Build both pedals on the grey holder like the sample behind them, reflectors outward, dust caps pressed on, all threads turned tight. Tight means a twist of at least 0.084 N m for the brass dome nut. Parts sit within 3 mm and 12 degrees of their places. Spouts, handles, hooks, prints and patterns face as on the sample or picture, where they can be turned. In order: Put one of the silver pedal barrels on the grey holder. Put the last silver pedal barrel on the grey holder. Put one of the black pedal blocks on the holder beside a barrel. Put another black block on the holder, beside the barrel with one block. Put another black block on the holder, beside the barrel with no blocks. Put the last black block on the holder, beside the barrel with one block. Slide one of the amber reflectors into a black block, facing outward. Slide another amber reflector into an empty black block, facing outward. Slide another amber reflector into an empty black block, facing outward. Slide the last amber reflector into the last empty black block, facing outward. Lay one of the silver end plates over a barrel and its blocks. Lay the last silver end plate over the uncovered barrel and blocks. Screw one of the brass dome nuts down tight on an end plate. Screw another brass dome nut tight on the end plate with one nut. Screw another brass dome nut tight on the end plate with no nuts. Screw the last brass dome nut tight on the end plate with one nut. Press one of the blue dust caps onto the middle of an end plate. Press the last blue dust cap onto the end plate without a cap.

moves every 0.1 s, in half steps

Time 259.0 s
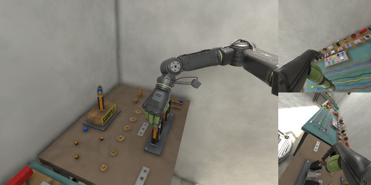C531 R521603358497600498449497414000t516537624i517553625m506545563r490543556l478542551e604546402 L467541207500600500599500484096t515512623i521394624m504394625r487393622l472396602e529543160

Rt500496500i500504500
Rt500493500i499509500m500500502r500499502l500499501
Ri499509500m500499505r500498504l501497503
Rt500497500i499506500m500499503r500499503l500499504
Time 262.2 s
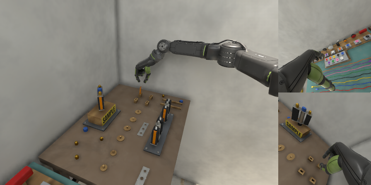C531 R508603449499600499404499527008t515530624i516563625m506543574r490540566l479539560e593548401 L467540208500600500599500484096t515512623i521394624m504394625r487393622l472396602e529543160

R495540561501524499500
R495542540503516500500
R498538517
R500524506
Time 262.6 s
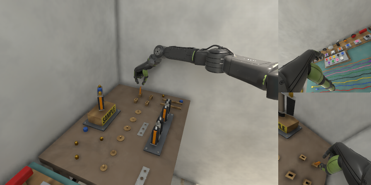C531 R507612459499600499408500539008t515530624i516563625m506543574r490540566l479539560e582553398 L467541208500600500599500484096t515512623i521394624m504394625r487393622l472396602e529543160

hold
hold
hold
R501498496
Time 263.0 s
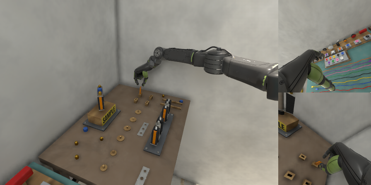C531 R507614459499600500408499539008t515530624i516563625m506543574r490540566l479539560e581554398 L467540207500600500599500484096t515512623i521394624m504394625r487393622l472396602e529543160

hold
hold
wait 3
R503494497
hold
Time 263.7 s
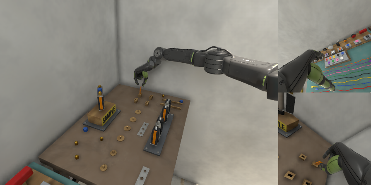C531 R507614459499600500408499539008t515530624i516563625m506543574r490540566l479539560e581554398 L467541208500600500599500484096t515512623i521394624m504394625r487393622l472396602e529543160

hold
R501496496
hold
R503498497
R503510497500502500500
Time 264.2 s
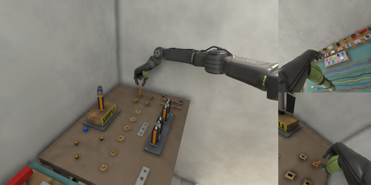C531 R507614459499600500408499539008t515530624i516563625m506543574r490540566l479539560e582554398 L467540208500600500599500484096t515512623i521394624m504394625r487393622l472396602e529543160

R504522498
R503524497500502500500
R503518497
R501510496
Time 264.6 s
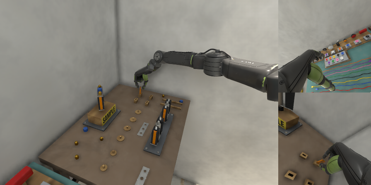C531 R507619459499600500408500540008t515530624i516563625m506543574r490540566l479539560e581556397 L467541208500600500599500484096t515512623i521394624m504394625r487393622l472396602e529543160

hold
hold
hold
Rt500504500i500496500
hold
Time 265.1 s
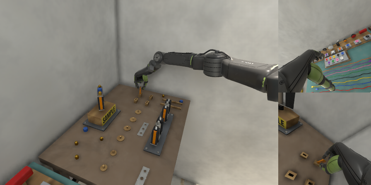C531 R507619459499600500408500540005t515532624i516561625m506543574r490540566l479539560e581556397 L467540208500600500599500484096t515512623i521394624m504394625r487393622l472396602e529543160

Rt500504500i500495500
Rt500504500i501495500
Ri501495500
Rt500503500i501495500
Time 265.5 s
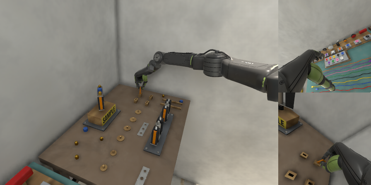C531 R507619459499600500408500540000t515536624i517555626m506543574r490540566l479539560e581556397 L467541208500600500599500484096t515512623i521394624m504394625r487393622l472396602e529543160

Rt499504500i500495500
hold
Rt500502499i500496498
Rt501506497i501492496m500500498r500500498l500500498
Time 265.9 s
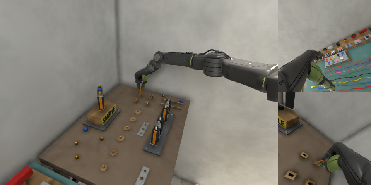C531 R507619459499600500408499540000t515537624i516553626m506543574r490540566l479539560e581556397 L467541207500600500599500484096t515512623i521394624m504394625r487393622l472396602e529543160

Rt502511496i502489495m500500497r500500497
Ri502490496m500500497l501500497
R503488497m500500497r500500497
R503476497m500500497r500500497l501501497
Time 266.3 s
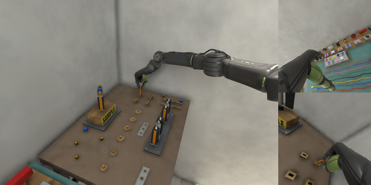C531 R507618459499600500408500540000t515538624i517553625m506543570r490540562l479539556e581556397 L467541208500600500599500484096t515512623i521394624m504394625r487393622l472396602e529543160

R503458497500496500500m500500497r500500497
R503440494500490500500
R507424490500480500500m500500497r500500497l500500498
R512414481499470501500
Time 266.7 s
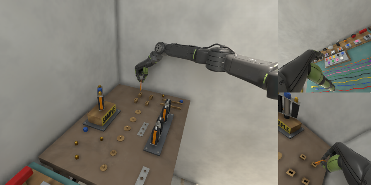C531 R508605458499600500405499530000t515538624i517553625m506544566r491540559l479540554e583552399 L467540208500600500599500484096t515512623i521394624m504394625r487393622l472396602e529543160

R519408477499464501500m500500497r500501497l500500498
R522408468499462501500
R526410464499464501500
R527414460499464501500m500501498r499501499l500501499e526470508
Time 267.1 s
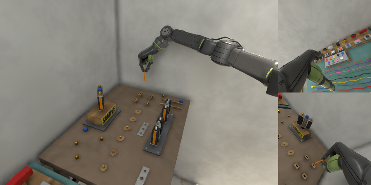C531 R513586452498600499400498503000t515538624i517553625m507544564r491541557l479540552e588546400 L467540208500600500599500484096t515512623i521394624m504394625r487393622l472396602e529543160

R530416457499464501500
R533418454499462501500
R535422448499462501500r500502499l500501499
R537426447499464501500
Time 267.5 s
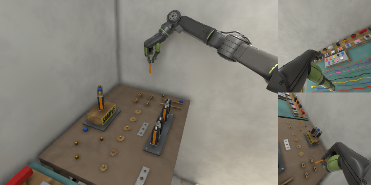C531 R520569442497600499403497475000t515538624i517553625m506545563r490543556l478542551e594541401 L467541208500600500599500484096t515512623i521394624m504394625r487393622l472396602e529543160

R540430444497464500500
R542434438497462500500
R546444434499462501500
R550456429499464501500
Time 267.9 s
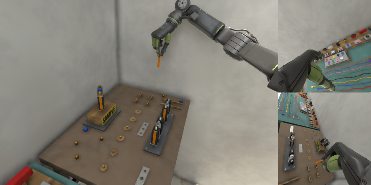C531 R529557430497600498414496450000t515538624i517553625m506545563r490543556l478542551e600539402 L467541207500600500599500484096t515512623i521394624m504394625r487393622l472396602e529543160

R550480426497464500500
R550510426497462500500
R544542437496462502500
R534570452496464502500
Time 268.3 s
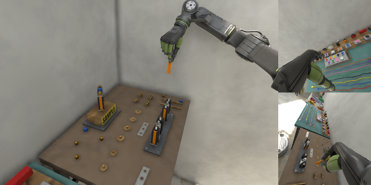C531 R539561416497600496431495428000t515538624i517553625m507545563r490543556l478542551e612540401 L467540207500600500599500484096t515512623i521394624m504394625r487393622l472396602e529543160

R523586467499464501500
R514590477499464501500
R508586486499468501500
R507574493499476501500
